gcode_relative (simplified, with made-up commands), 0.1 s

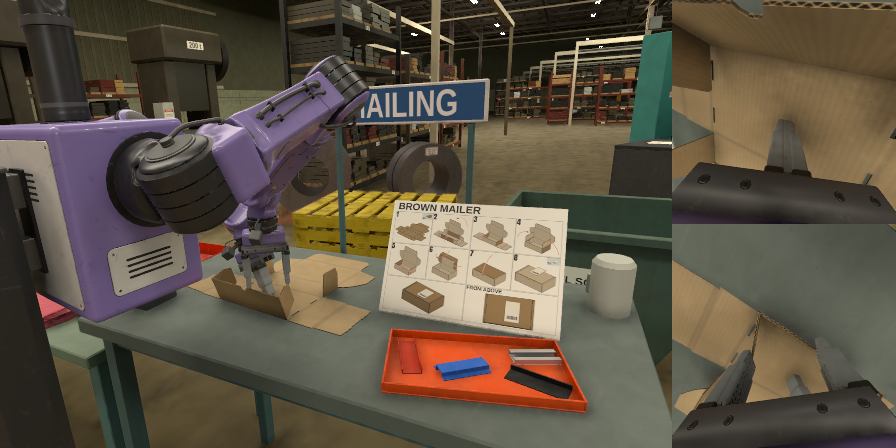R 405 -9 91, 1 0 -100, -72 69 0, 77. L 481 72 14, 1 -42 -91, -1 91 -42, 0. Base. Camera -247 -694 476, 78 57 -27, 58 -81 -4

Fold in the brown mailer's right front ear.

T1 G91 G1 X13.0 Y-7.0 Z2.6 A0.4 B0.4 C3.7 S94.0
T2 G91 G1 X0.0 Y0.0 Z0.0 A0.0 B0.0 C0.0 S0.4
